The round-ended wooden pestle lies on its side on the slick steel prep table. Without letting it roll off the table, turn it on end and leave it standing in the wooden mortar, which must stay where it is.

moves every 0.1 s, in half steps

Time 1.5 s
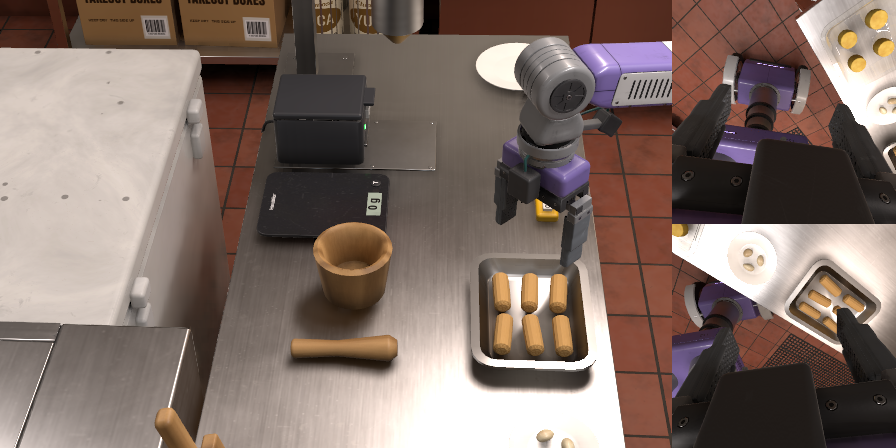C542 R548734502500600500434500576094e618696520 L588751409500600500434500576094e661705418

R500500500500500500460
R489508505501502502460
R475518513499508503460
R458530520498512505500
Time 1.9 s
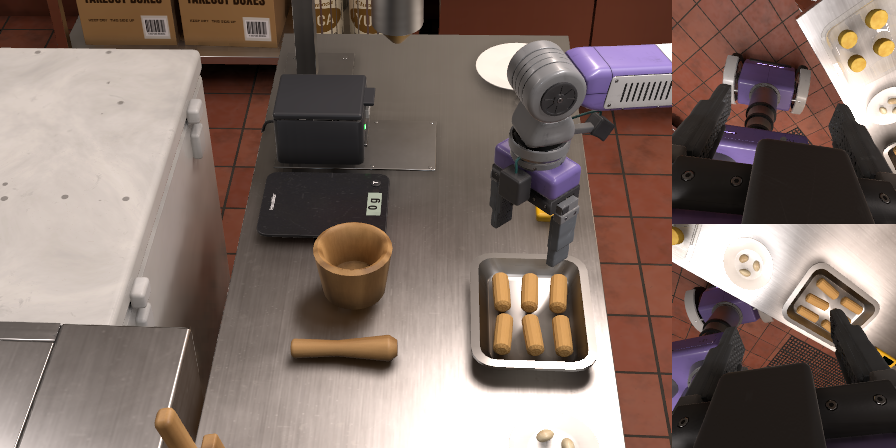C542 R544737504499600500437500578075e616697519 L588751409500600500434500576094e661705418

R444542526497516508467
R432550534498520510500
R424558537496524510500
R421562538497524512500
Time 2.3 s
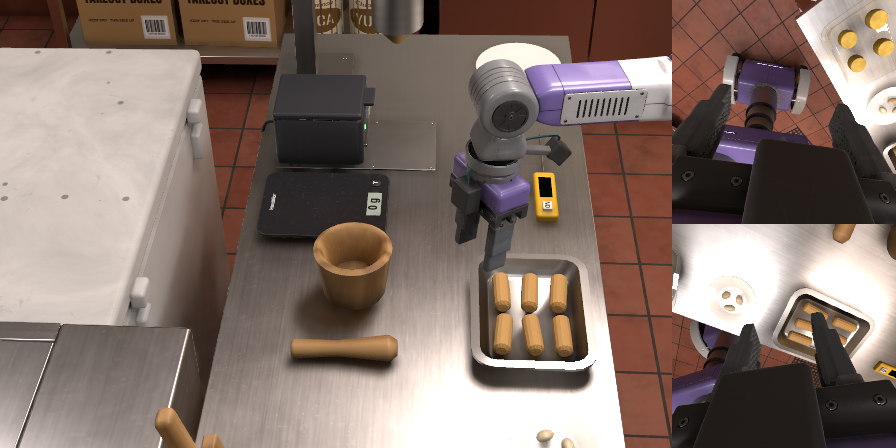C542 R529748511492600498451498587050e609700518 L588751409500600500434500576094e661705418

R421566538497524512500
R422566537497524512500
R424568537497524512500
R426570536497524512500
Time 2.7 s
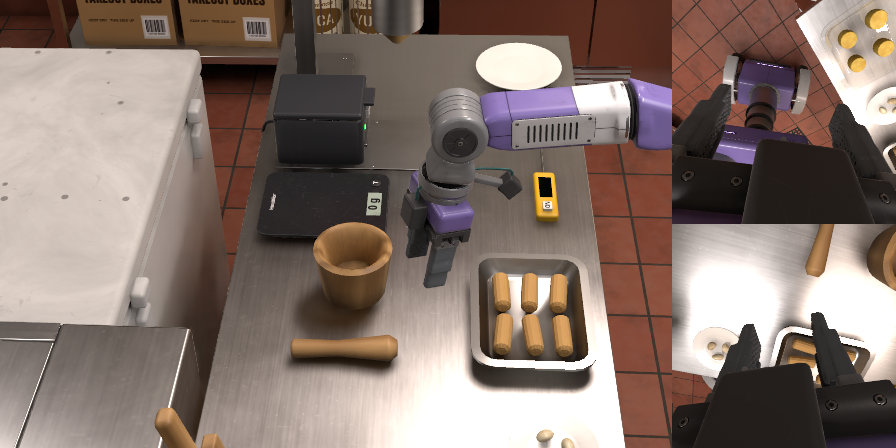C542 R513763519483599498467497594050e599707518 L588751409500600500434500576094e661705418

R425572534497524512500
R427576533497524512500
R431578532497524512500
R435580532497524512500
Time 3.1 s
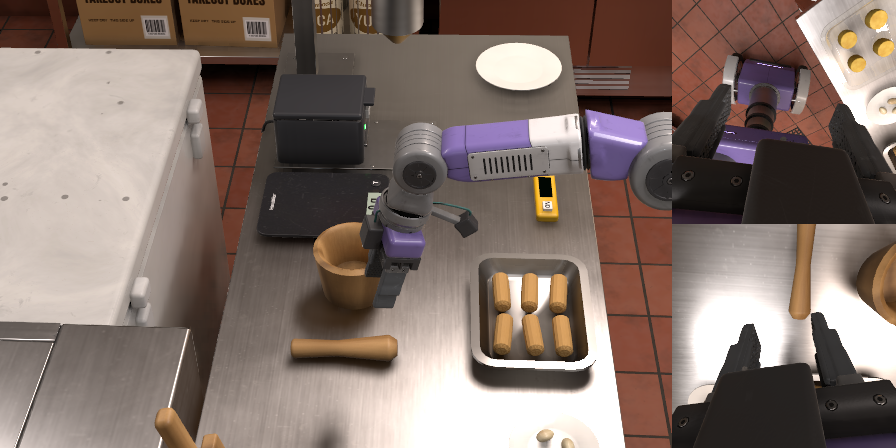C542 R498779526475597499485497599050e588718518 L588751409500600500434500576094e661705418

R437582531497524512500
R442578527497524512500
R451572523496520510500
R464560518497516508500
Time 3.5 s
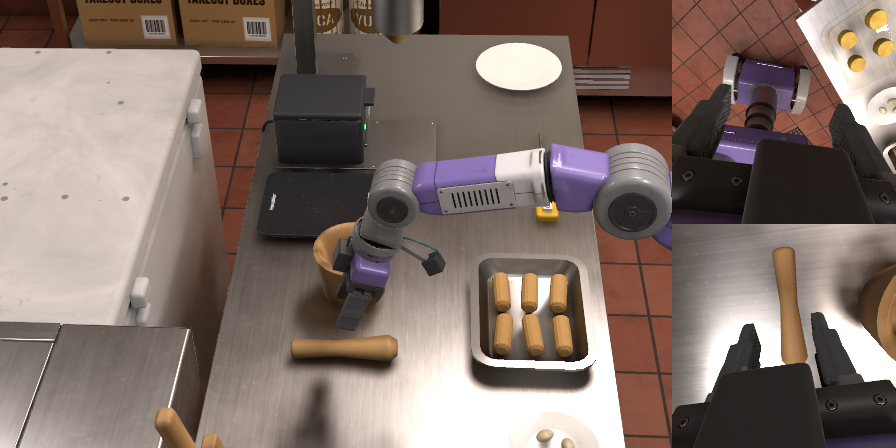C542 R486796532468595501501499600050e579730519 L588751409500600500434500576094e661705418

R474546511499512507500
R483528507500508504500
R494512502499504503500
hold
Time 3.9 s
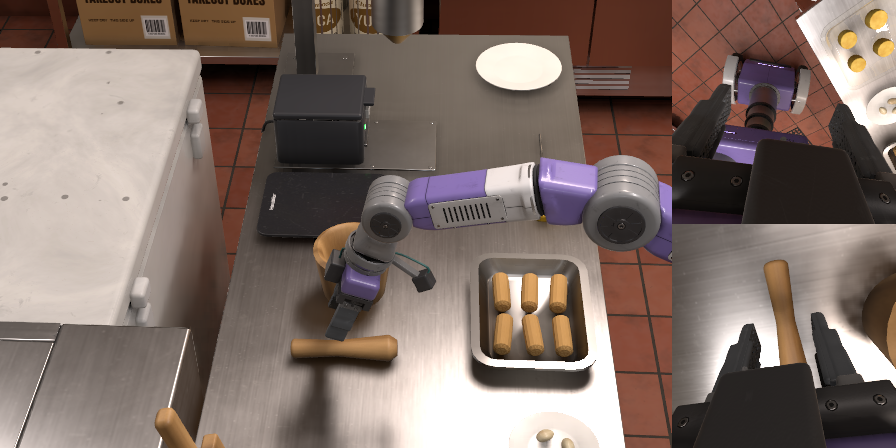C542 R483801533465594502506500600050e577735519 L588751409500600500434500576094e661705418

hold
hold
hold
R472506501501500508500
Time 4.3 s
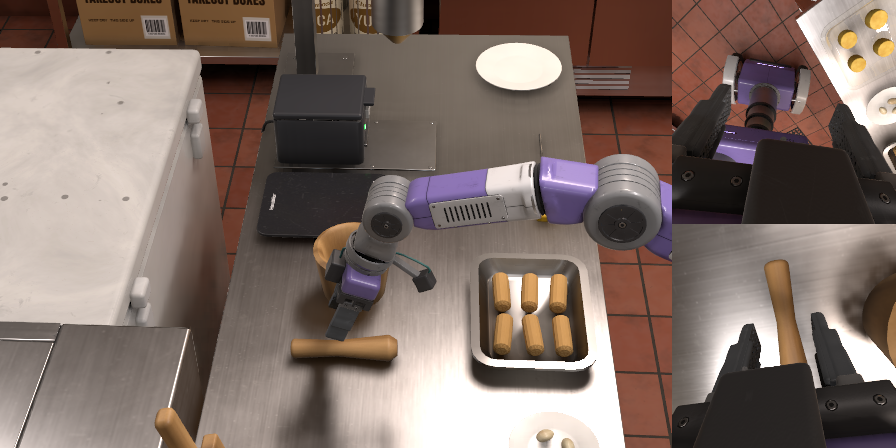C542 R483801533465593502506500600050e577735519 L588751409500600500434500576094e661705418

R447516503502500519500
R434532504502500525500
R433540505503500527500
R449546502500500522500
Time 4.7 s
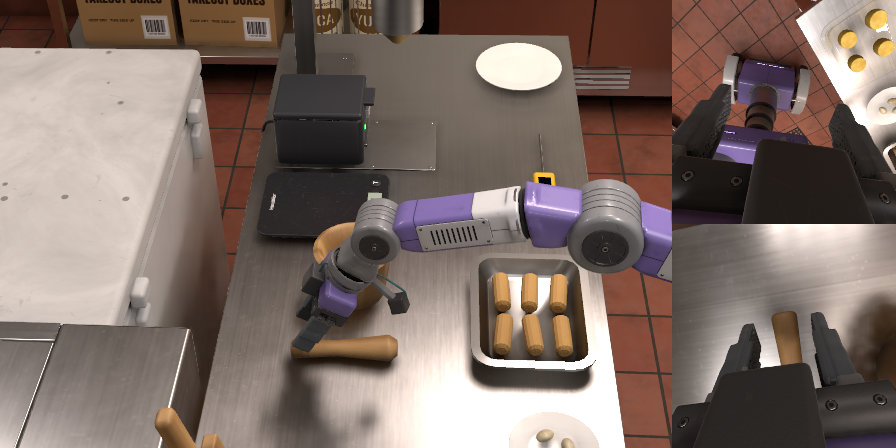C542 R469808534449586503506500600050e573745519 L588751409500600500434500576094e661705418

R472548501501500513500
R488538503501500506500
R496526500501500502475
R500514500
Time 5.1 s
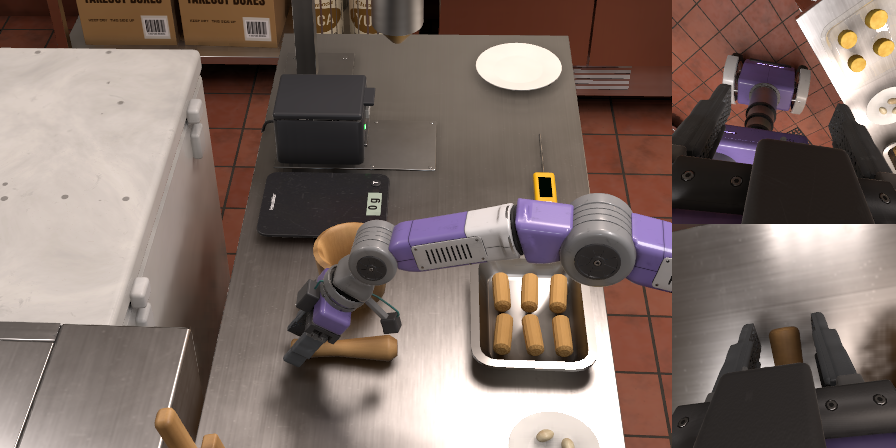C542 R467815534446584504506500600050e571751520 L588751409500600500434500576094e661705418

hold
R500500500
hold
hold
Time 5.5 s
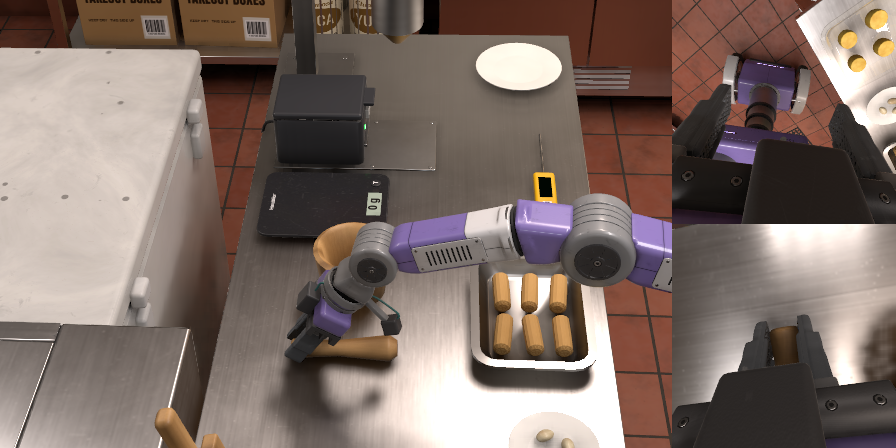C542 R467815534446584504506500600026e571751519 L588751409500600500434500576094e661705418

hold
R500502500500500500497
hold
R500502500500500500496
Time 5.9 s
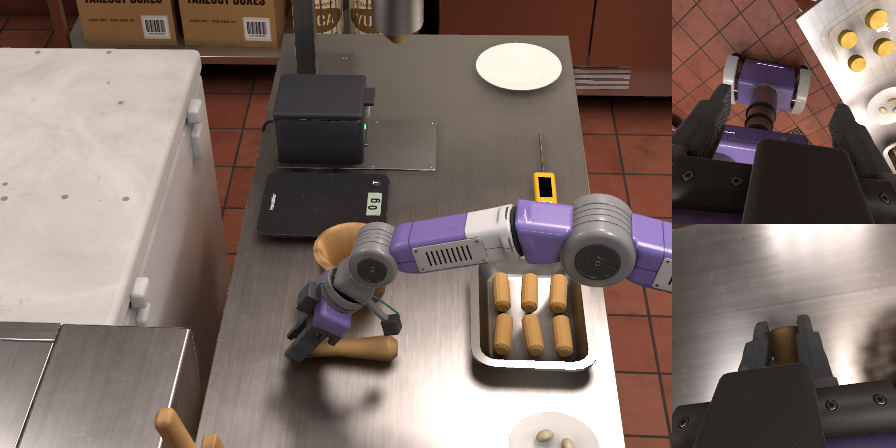C542 R467815534446584504506500600026e571751519 L588751409500600500434500576094e661705418

R500502500500500500508
hold
R500502500500500500509
hold
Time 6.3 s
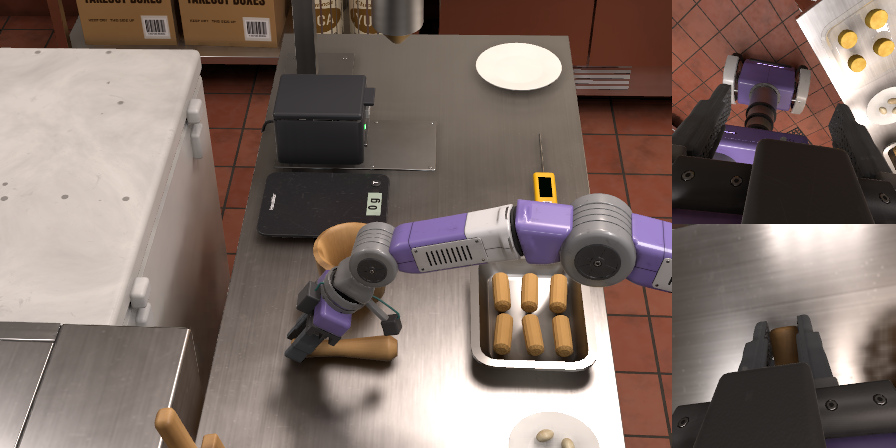C542 R467815534446584504506500600026e571751519 L588751409500600500434500576094e661705418

hold
hold
hold
hold
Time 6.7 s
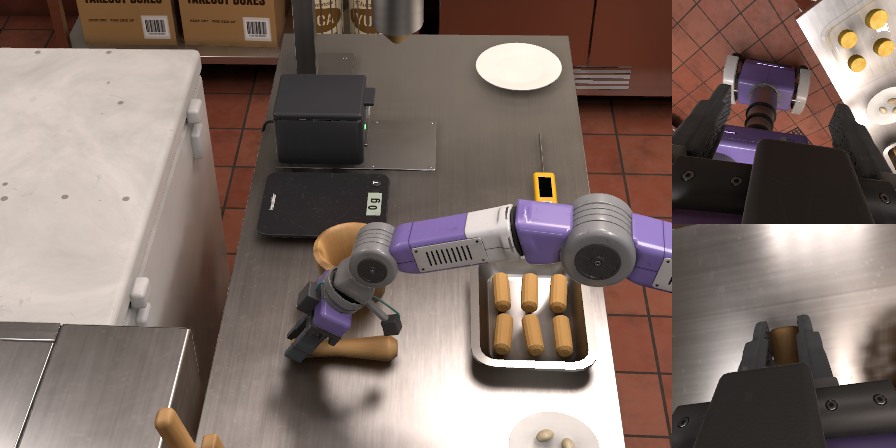C542 R467815534445584504506500600026e571751519 L588751409500600500434500576094e661705418

R504488500
R508474499
R513454499
R519442498
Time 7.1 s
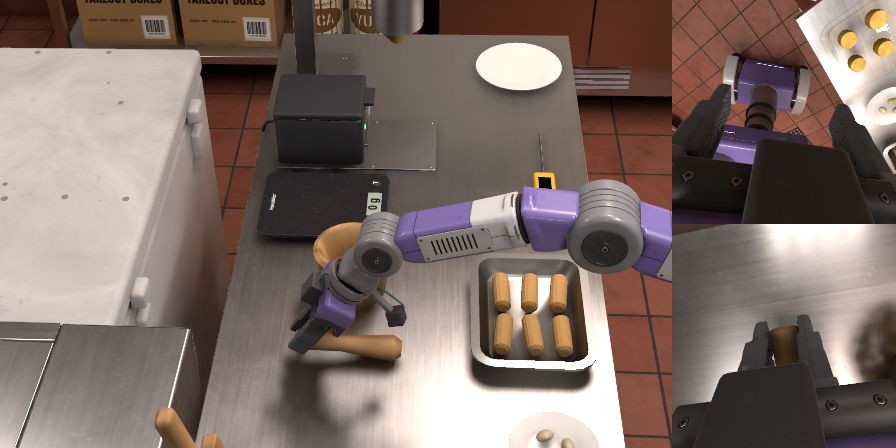C542 R469809534445584504506500600026e573745520 L588751409500600500434500576094e661705418

R526428500
R534422498499500498500
R538420497
R538424497
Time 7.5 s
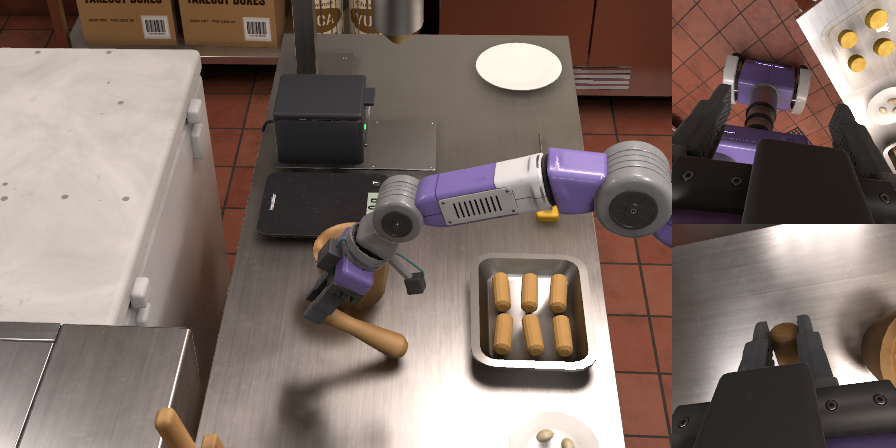C542 R476792533446584503506500600026e580730520 L588751409500600500434500576094e661705418

R536432498
R532442499
R525456498
R517470499
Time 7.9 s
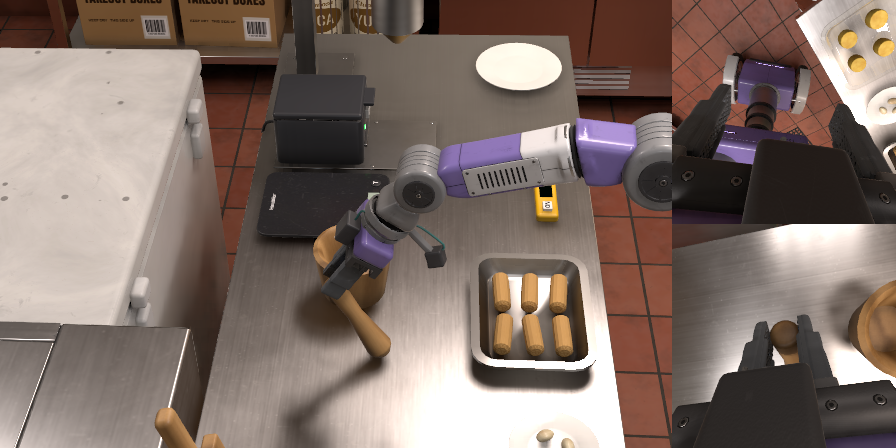C542 R483781533446584503506500600026e587719520 L588751409500600500434500576094e661705418

R508486499
hold
R500500500
hold
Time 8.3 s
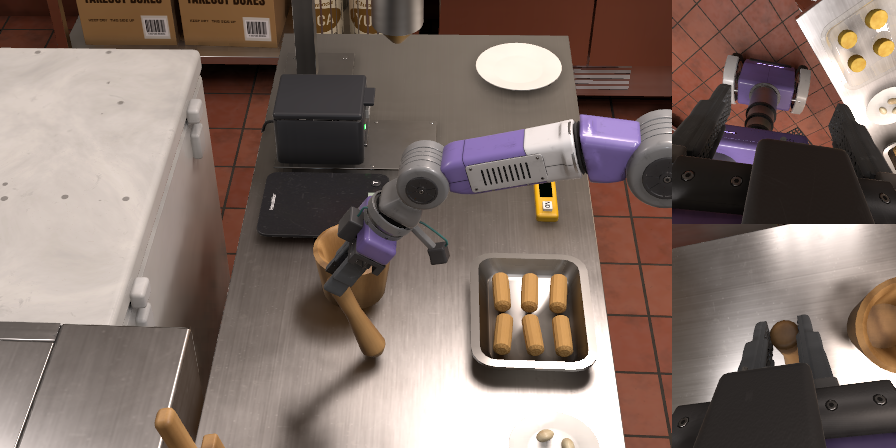C542 R483780533446584503506500600026e588718520 L588751409500600500434500576094e661705418

R501496502500500500504
R501486502
R501470506
R505450511501504506500
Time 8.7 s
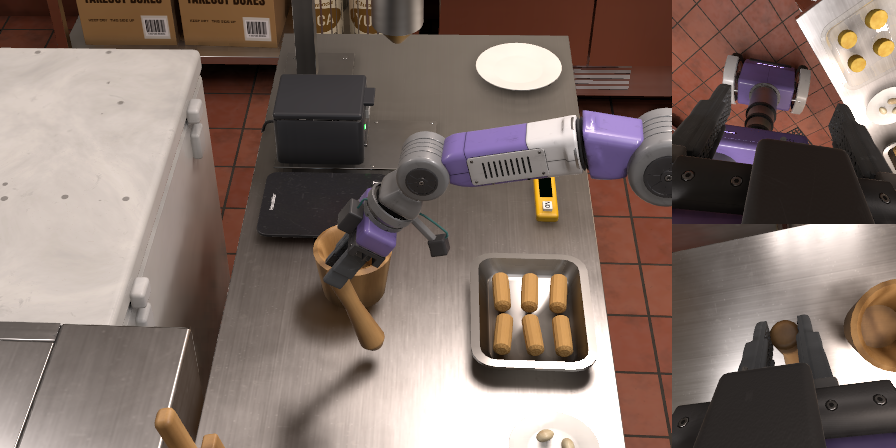C542 R483776534446584504506500600025e588717520 L588751409500600500434500576094e661705418

R509436520503508512500
R515424530503512516500
R516420543503516518500
R516428558504518520500
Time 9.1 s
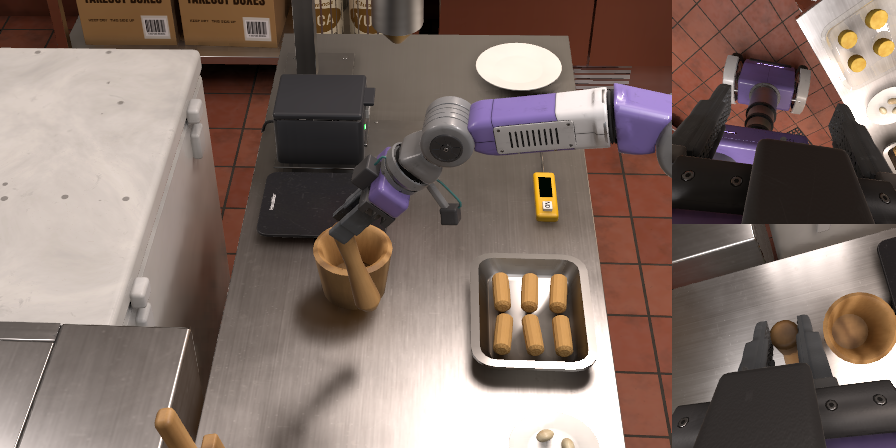C542 R486759541436576512516499599025e596710521 L588751409500600500434500576094e661705418

R514440568504518520500
R512458580505518522500
R512476589506518524500
R509498581504516520500
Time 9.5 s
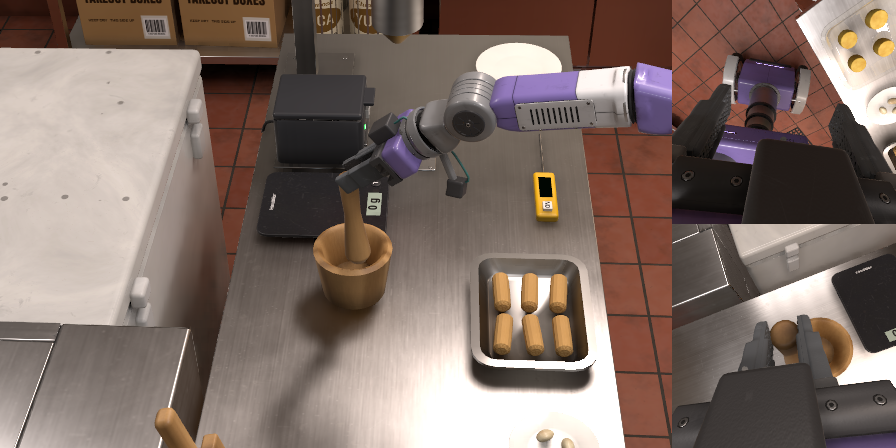C542 R489752559426564523530499595025e603706524 L588751409500600500434500576094e661705418

R506512569502512514500
R500520550501506508500
R495518535
R497510519
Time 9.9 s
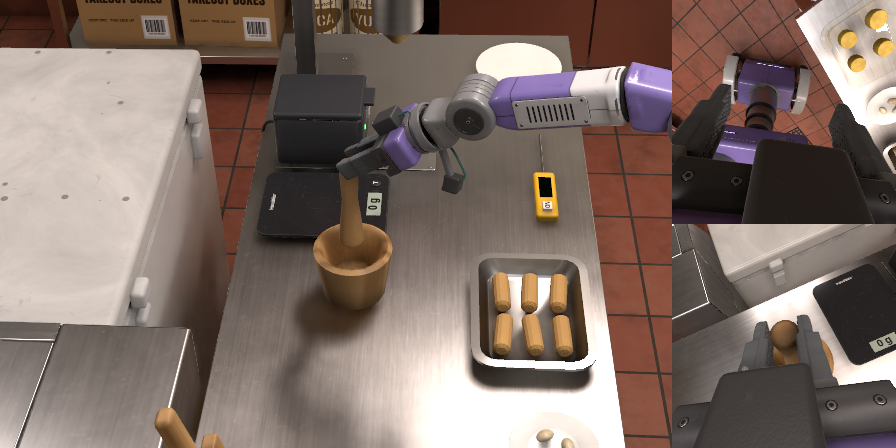C542 R488756569424560527533500594025e602707527 L588751409500600500434500576094e661705418

hold
hold
hold
R500522500
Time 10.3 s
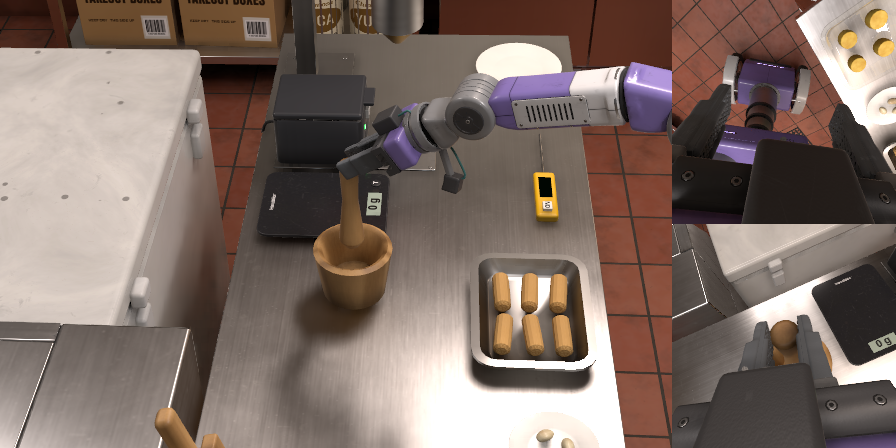C542 R489756569424560527533500594025e602707527 L588751409500600500434500576094e661705418

R500546500
R499562498
R498564501
R500552500
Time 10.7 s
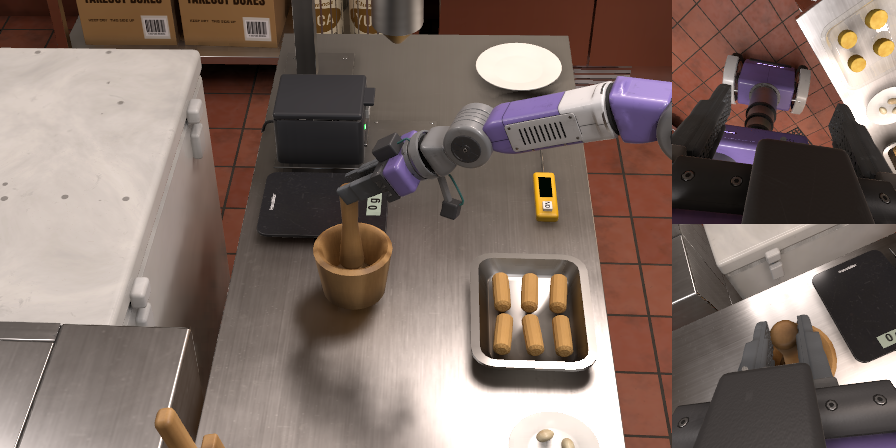C542 R488769569424560527533500594025e600710528 L588751409500600500434500576094e661705418

R500536500
R502522499
R502514499
hold
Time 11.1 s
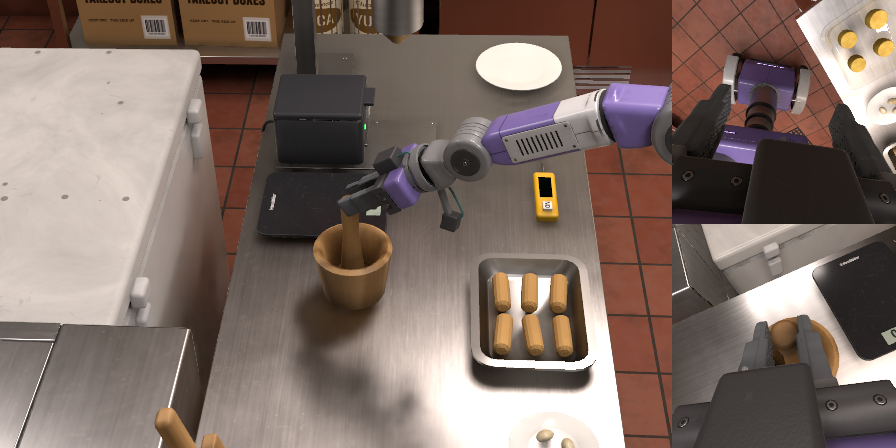C542 R488773569424560527533500594025e598711529 L588751409500600500434500576094e661705418

R500502500
hold
hold
R500502500499500498521
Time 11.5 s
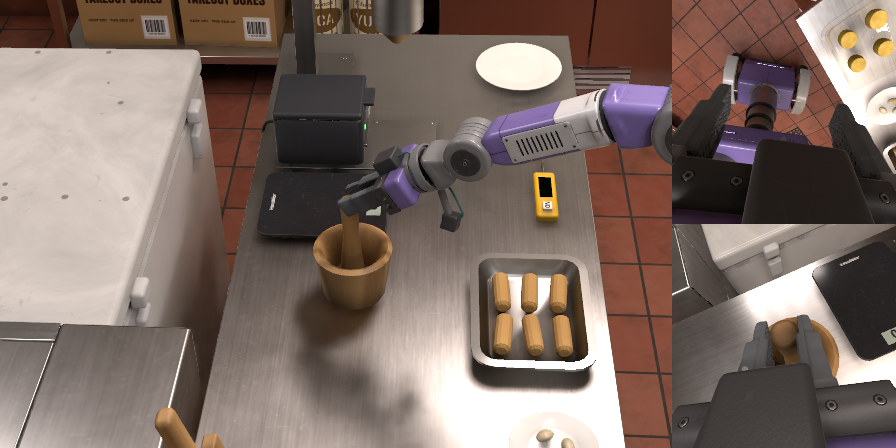C542 R488773569424560527533500594025e598711529 L588751409500600500434500576094e661705418

hold
hold
hold
hold
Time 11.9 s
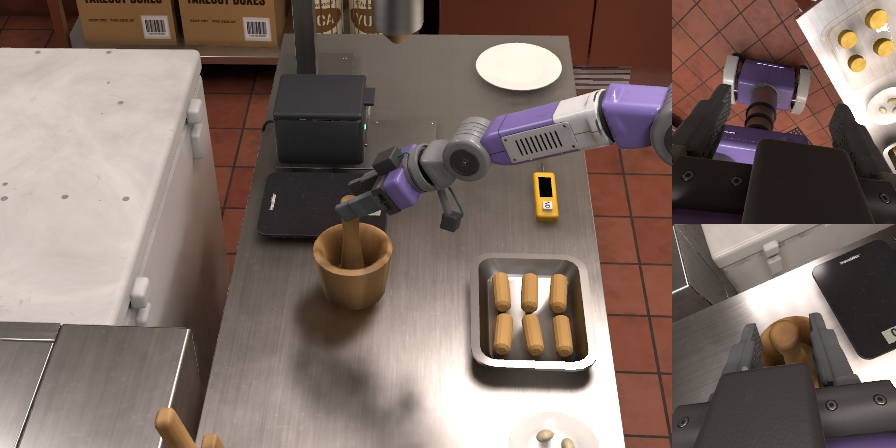C542 R488774569425560526533500594046e598711529 L588751409500600500434500576094e661705418

R500500500
R502498499500500500540
R507486497500500500540
R517472495500500500533
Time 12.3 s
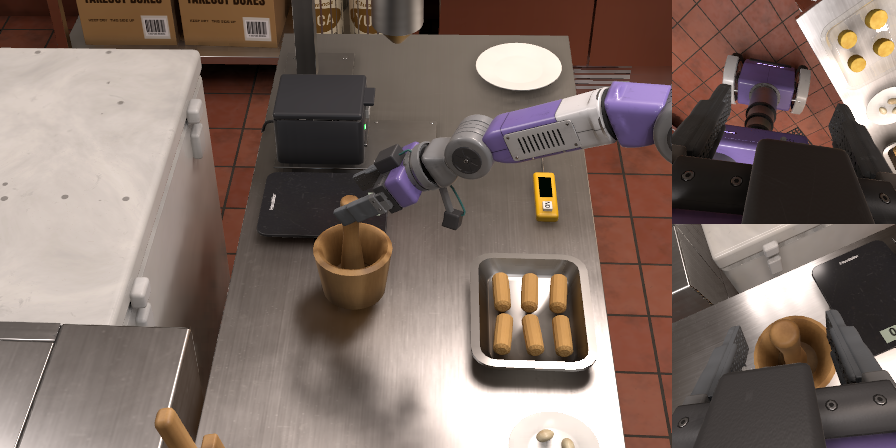C542 R490772569425560527533500594082e599710529 L588751409500600500434500576094e661705418

R528454490
R538442486
R545432483
R549430481
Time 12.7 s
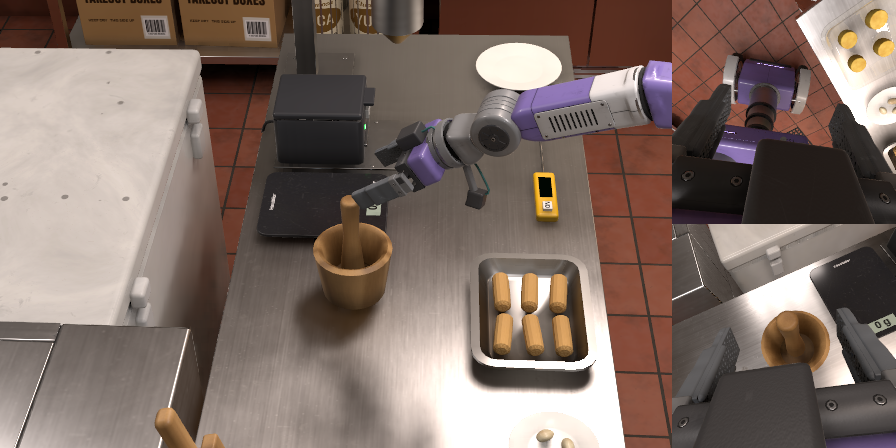C542 R498759566425560526533500594094e608703526 L588751409500600500434500576094e661705418

R541442485
R530460489
R515480496
hold
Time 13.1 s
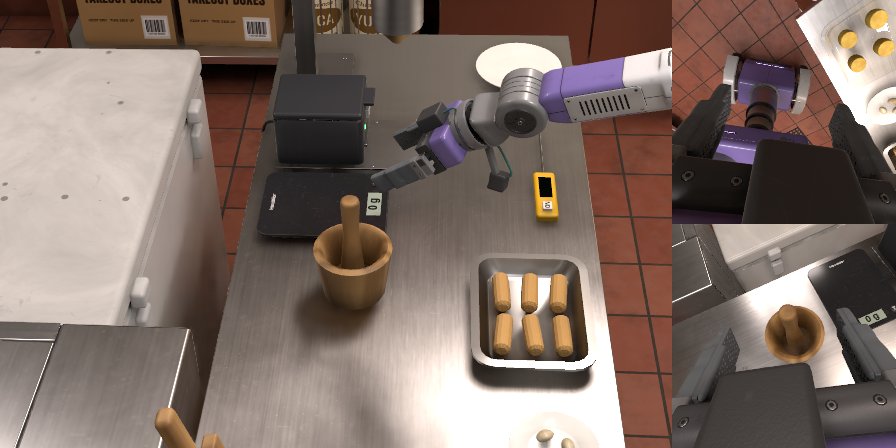C542 R504751564425560526533500594094e617698526 L588751409500600500434500576094e661705418

hold
hold
hold
hold
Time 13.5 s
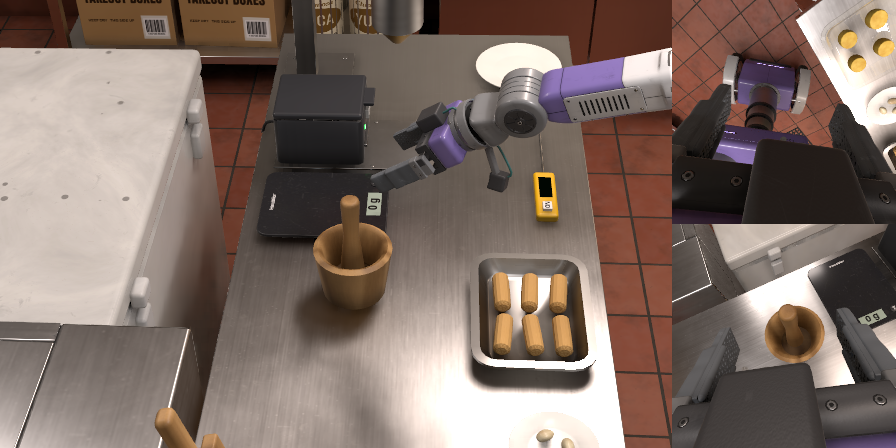C542 R504751564425560526533500594094e617698526 L588751409500600500434500576094e661705418

hold
hold
hold
hold
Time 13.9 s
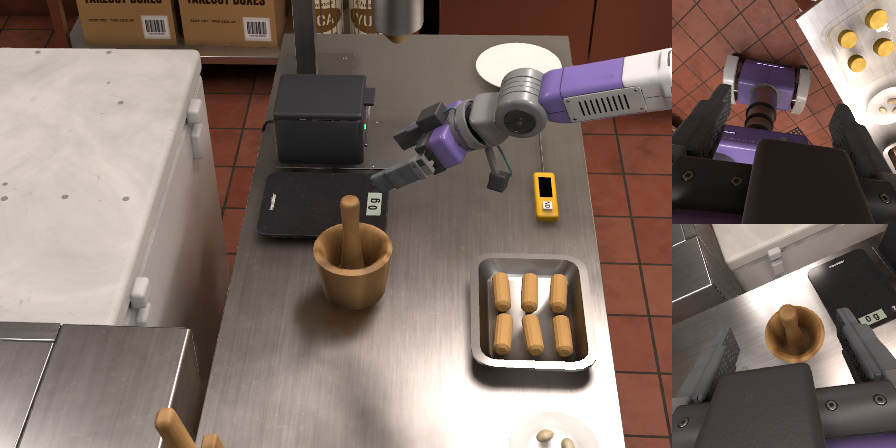C542 R504751564425560526533500594094e617698526 L588751409500600500434500576094e661705418

hold
hold
hold
hold
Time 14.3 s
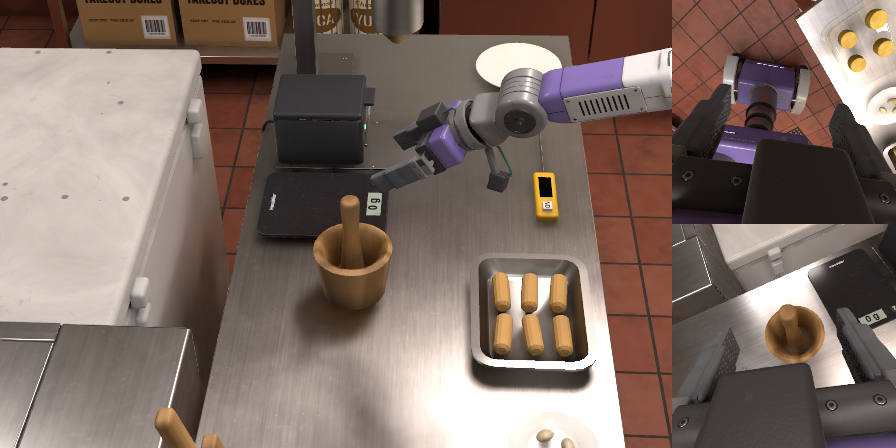C542 R504751564425560526533500594094e617698526 L588751409500600500434500576094e661705418

hold
hold
hold
hold
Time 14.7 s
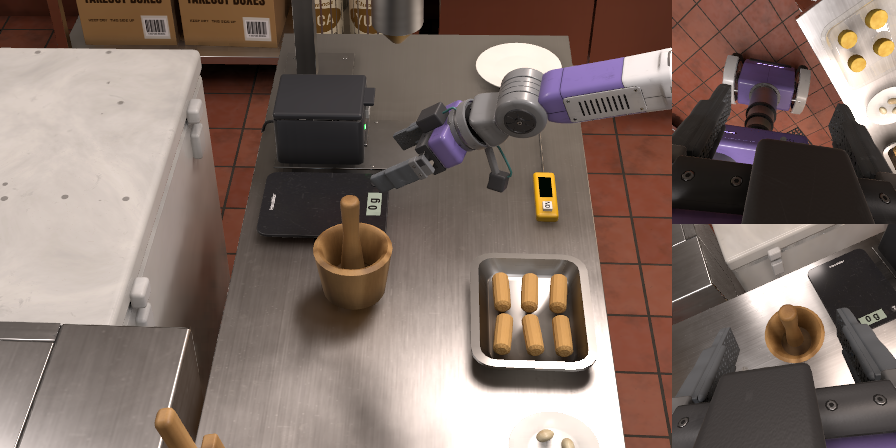C542 R504751564425560526533500594094e617698526 L588751409500600500434500576094e661705418

done
